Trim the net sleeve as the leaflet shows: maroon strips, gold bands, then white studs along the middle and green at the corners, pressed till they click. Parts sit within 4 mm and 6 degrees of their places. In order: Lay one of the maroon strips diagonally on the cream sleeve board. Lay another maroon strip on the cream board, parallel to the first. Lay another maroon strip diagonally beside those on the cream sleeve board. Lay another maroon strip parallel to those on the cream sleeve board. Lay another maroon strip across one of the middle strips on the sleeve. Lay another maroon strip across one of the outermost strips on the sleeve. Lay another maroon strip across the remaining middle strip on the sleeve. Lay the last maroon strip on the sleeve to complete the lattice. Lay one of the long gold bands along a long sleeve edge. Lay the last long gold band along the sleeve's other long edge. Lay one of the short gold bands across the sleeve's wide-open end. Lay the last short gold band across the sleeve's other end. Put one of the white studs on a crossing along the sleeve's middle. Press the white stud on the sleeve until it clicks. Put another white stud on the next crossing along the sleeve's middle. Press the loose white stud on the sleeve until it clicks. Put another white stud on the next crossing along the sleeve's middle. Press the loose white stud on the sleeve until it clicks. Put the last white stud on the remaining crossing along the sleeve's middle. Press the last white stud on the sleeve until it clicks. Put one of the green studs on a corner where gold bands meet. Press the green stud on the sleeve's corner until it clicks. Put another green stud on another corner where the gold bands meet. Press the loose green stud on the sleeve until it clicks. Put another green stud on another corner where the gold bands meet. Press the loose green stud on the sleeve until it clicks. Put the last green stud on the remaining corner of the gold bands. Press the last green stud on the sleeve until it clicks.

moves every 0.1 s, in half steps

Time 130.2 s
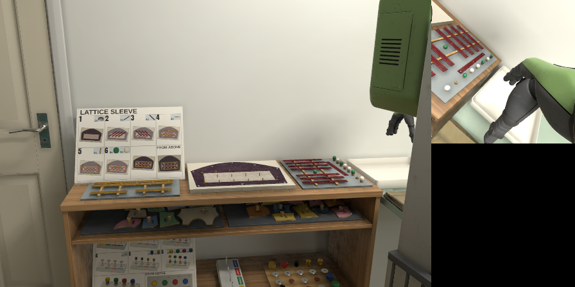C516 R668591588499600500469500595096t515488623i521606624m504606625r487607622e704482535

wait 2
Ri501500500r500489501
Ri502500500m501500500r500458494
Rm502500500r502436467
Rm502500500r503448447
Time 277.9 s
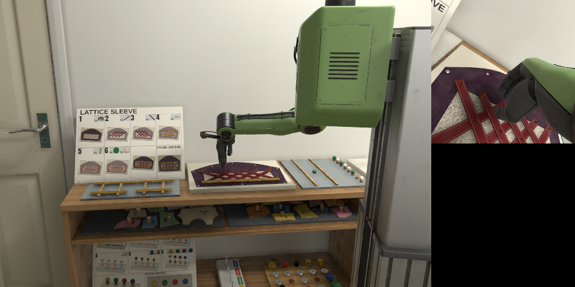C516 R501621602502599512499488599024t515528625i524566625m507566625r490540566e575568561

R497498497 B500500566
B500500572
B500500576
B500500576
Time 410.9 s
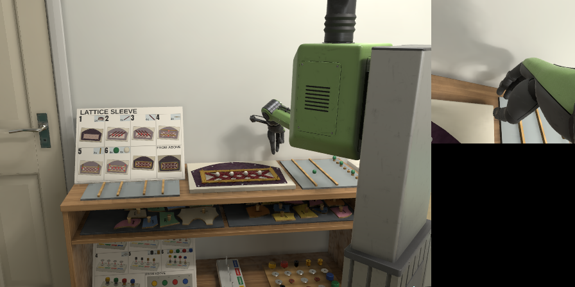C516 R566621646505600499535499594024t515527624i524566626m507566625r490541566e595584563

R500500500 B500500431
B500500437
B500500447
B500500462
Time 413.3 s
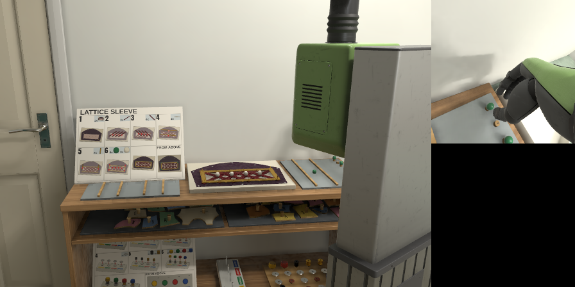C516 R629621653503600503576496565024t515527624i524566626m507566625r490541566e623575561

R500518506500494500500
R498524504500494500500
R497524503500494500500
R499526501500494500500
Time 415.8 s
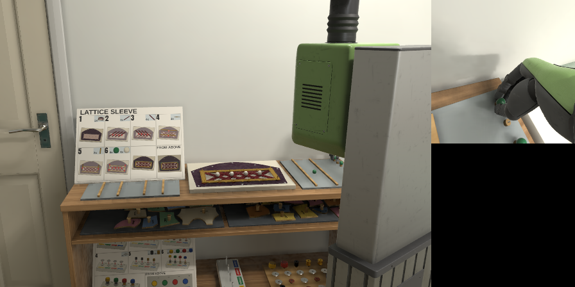C516 R629631654503600503570496571009t515533624i524556626m506558626r490541561e621577561

R499490499
R499484499501502499500
R499478499
R494470500
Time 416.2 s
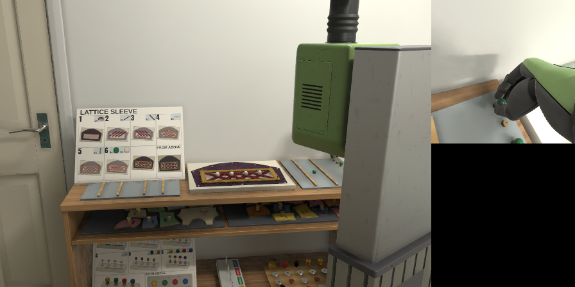C516 R629628653504600504571495570009t515533624i524556626m506558626r490541561e622577560

R487464501499498499500
R470472500499490499500
R452484497500482497500
R430494490499472496500
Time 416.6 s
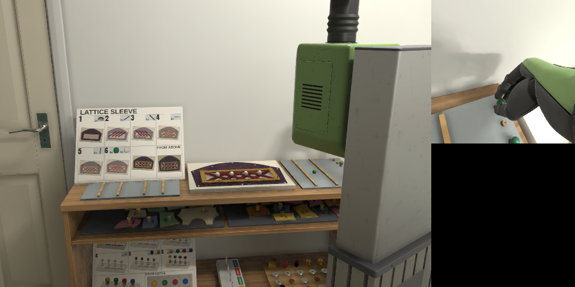C516 R623623653505600504566494575009t515533624i524556626m506558626r490541561e622577560

R413498483497466497500
R405504474497464497500
R404506470497462497500
R403504463497462497500
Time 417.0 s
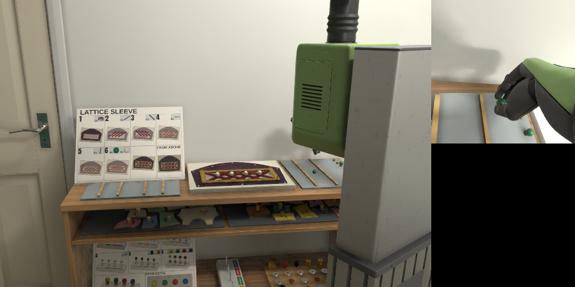C516 R605623648507600504545493589009t515533624i524556626m506558626r490541561e619583555

R400498460499462499500
R398492460500462500500
R399486459501464501500
R399482456503466503500
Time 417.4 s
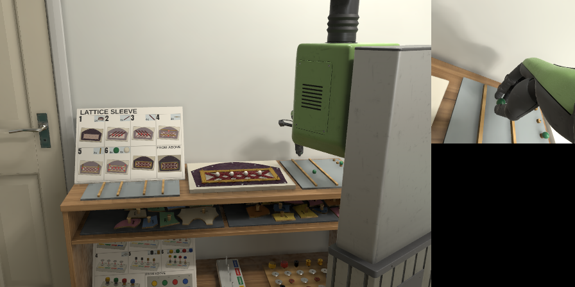C516 R584621640507600506520493598009t515533624i524556626m506558626r490541561e614590550

R401484452504468504500
R406492445501468504500
R410500435498470504500
R417512427496472504500
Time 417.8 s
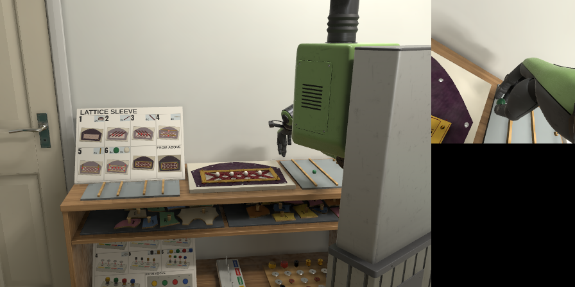C516 R565619628503600509497491600009t515533624i524556626m506558626r490541561e608596543

R426518426494476505500
R443518436493480504500
R459514451494486502500
R476510473
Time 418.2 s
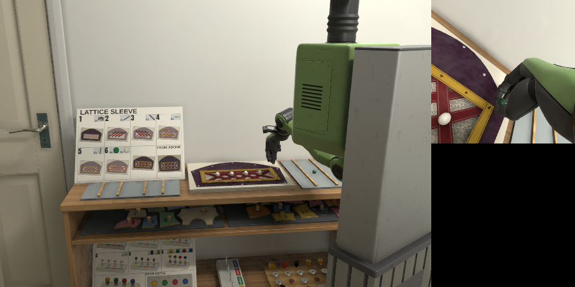C516 R553622615499600505483495598009t515533624i524556626m506558626r490541561e602601535

R489504491499498501500
hold
R500500500
hold
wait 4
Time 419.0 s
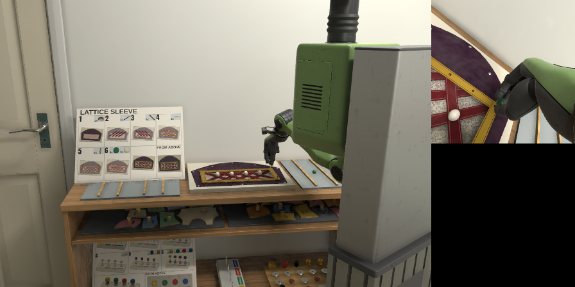C516 R552623613499600504482495598009t515533624i524556626m506558626r490541561e602602534

R501504501
R500508503
R500510503499498499500
R500506500
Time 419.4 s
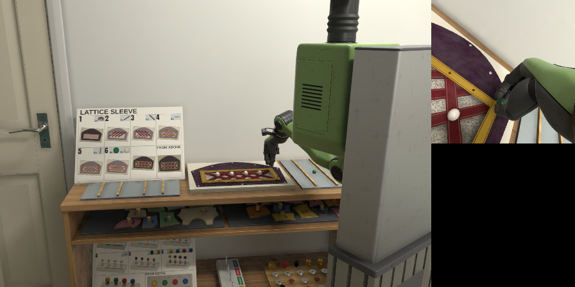C516 R552624614500600504481496598009t515533624i524556626m506558626r490541561e602602534

R500504500
R500506500
R500508500
R500506500
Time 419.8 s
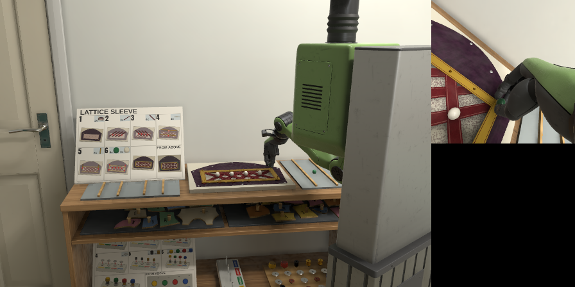C516 R552625614499600504481496598009t515533624i524556626m506558626r490541561e602602534

R499506499
R499506499
hold
R501504499t502505499r500501499
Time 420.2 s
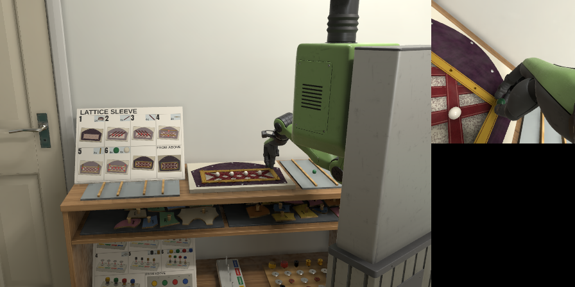C516 R552626614499600504481496598009t515533624i524556626m506558626r490541561e602602533

hold
hold
Rt500504499i499498499m500498499
Rt500501500i500499500m500499500
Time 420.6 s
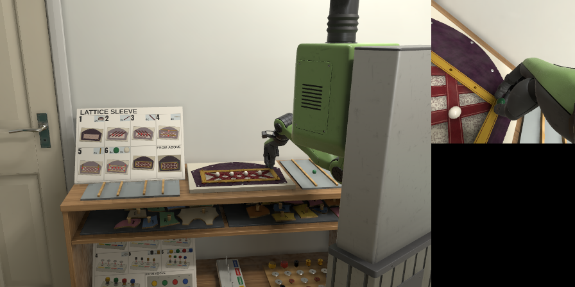C516 R552626614499600504481496598009t516533624i524556626m506558626r490542560e602602533

Rt500499500i500501500m500501500
Rt500498500i500502500m500502500
Rt500497500i500503500m500503500
Rt500497500
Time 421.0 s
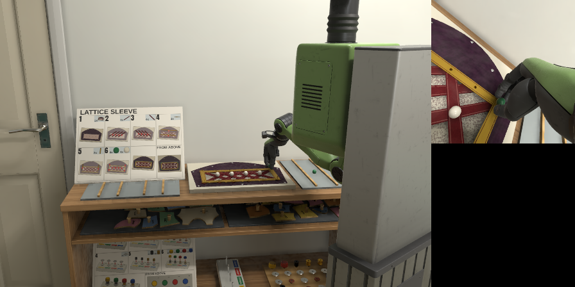C516 R552626614499600504481496598014t516531624i525559626m506561626r490542560e602602533

Rt500499500
Rt500501500i500503500m500501500r500499502
R500498500r500499504
R501492499i499502499r500499504
R501486499t499501500r500500503
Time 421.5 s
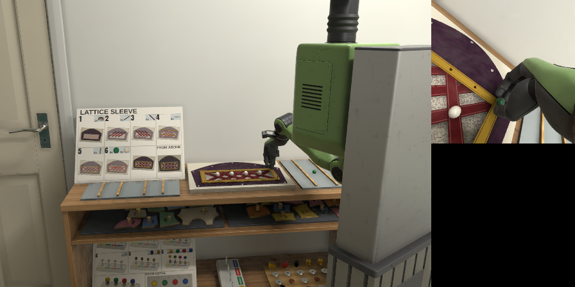C516 R552626614499600504481496598016t516531625i524562626m506562626r490540564e602602533

R501484499500502500500r500500502
R500488500m500500499
R500494500
hold
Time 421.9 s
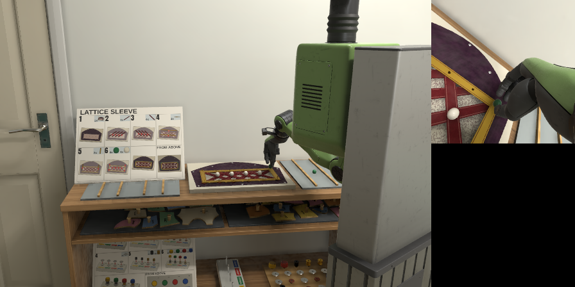C516 R553624614499600504482496598015t515532625i524562625m506562625r490540566e602602534

hold
Rt500505500i500497500m500496500
Ri500496500
Rt500505500m500496500
Rt500505500i500496500m500496500
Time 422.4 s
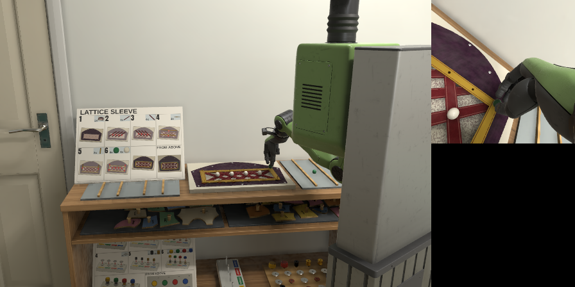C516 R553624614500600504482496598007t515536625i524559625m506558625r490540566e602602534

Rt500505500i500496500m500496500
Rt500505500i500496500m500496500
Rt500504500i500496500m500495500
R500502500i500496500m500496500
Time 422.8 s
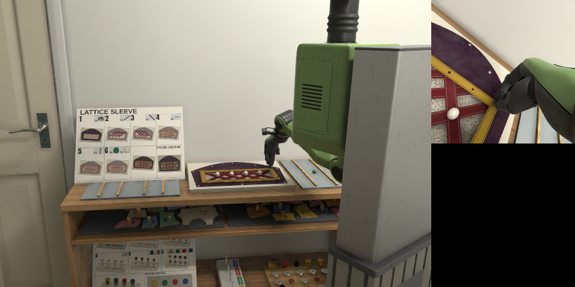C516 R553624614500600504482496598000t515542625i524554625m506553625r490540566e602602534

R500506500t500501499i500499500m500499500
R501514499t500507498i499498499m500498499r500500499
R503520497t501512496i499496498m500496498r500500497
R503524497500500500500t501513495i499495498m500495497
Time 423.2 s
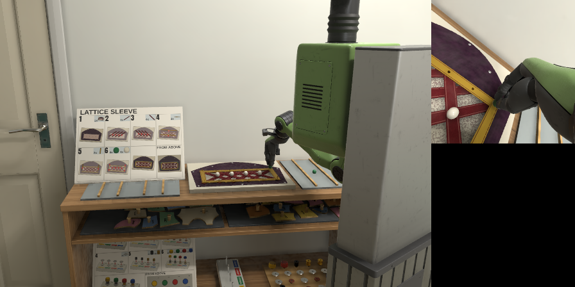C516 R553624614499600505482495598000t515543624i524553625m506552625r490541564e602602533

R506530498t500508498i499497499m500497499r500500497
R507534499t500507498r500500497
R507538499r500501498
R508540501
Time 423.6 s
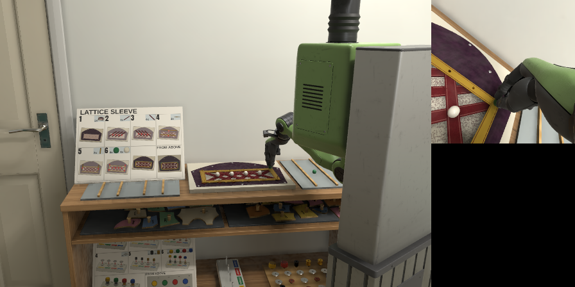C516 R553625613498600507481493598000t515544624i524555626m506551624r490541561e603602533

R508540501
hold
hold
R504530502
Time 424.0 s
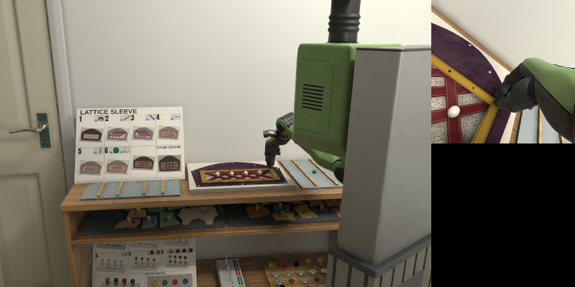C516 R553625613498600507481493598000t515544624i524555626m506551624r490541561e603602532

R501518501r500500499
R500508503
R497500503r500500498
R497498503t500502499i499498499m500501500r500500501
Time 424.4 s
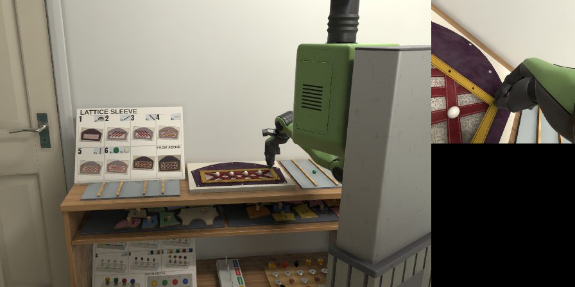C516 R553624613499600504482495598000t515544624i524554625m506551625r490541559e602602533

Rt500494500i500504500m500507500r500499504
R499502501t500489500i500508500m500511501r500499506
Rt500488500i500508500m500510501r500499505
hold
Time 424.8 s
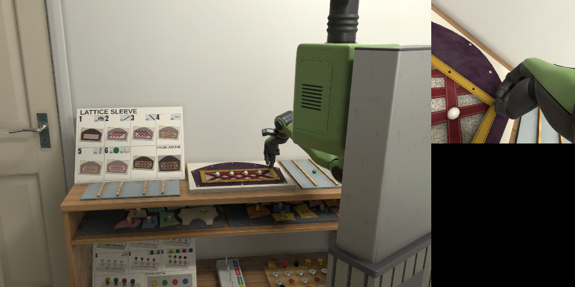C516 R552624614499600504482496598013t515533624i523561625m506561625r490540565e602602534

Rt500496500
Rt500499500
hold
R500502500
R500506500
